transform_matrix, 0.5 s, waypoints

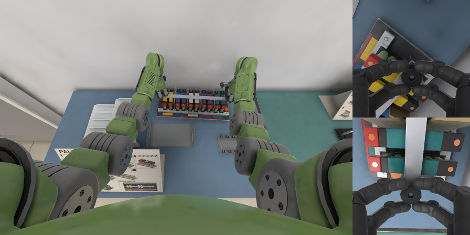R 616 -331 99, -1 -1 -100, 100 2 -1, 5, tips 19 -11 130, 18 11 131, -18 8 130, -18 -9 130. L 643 100 99, 0 1 -100, 84 55 0, 6, tips 19 11 130, 18 -11 131, -18 -8 130, -18 9 129. Base. Head 0 62. Camera 101 -4 822, 47 0 -88, 0 -100 0
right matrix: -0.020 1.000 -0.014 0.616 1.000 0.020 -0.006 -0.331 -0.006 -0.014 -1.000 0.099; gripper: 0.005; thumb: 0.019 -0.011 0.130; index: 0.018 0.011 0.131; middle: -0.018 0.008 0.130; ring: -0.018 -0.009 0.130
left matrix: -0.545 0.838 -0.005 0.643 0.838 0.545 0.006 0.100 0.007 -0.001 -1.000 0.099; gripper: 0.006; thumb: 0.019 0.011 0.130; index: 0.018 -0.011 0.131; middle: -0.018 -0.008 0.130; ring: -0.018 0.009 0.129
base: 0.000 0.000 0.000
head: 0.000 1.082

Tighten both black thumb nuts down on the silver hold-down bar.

right matrix: 0.121 0.993 -0.009 0.615 0.993 -0.121 0.000 -0.329 -0.001 -0.009 -1.000 0.101; gripper: 0.000; thumb: 0.019 -0.008 0.128; index: 0.018 0.005 0.128; middle: -0.018 0.007 0.130; ring: -0.018 -0.004 0.128
left matrix: -0.545 0.838 -0.004 0.643 0.838 0.545 0.005 0.102 0.006 -0.001 -1.000 0.100; gripper: 0.000; thumb: 0.018 0.010 0.129; index: 0.018 -0.005 0.127; middle: -0.018 -0.005 0.128; ring: -0.018 0.005 0.127
head: 0.003 1.081
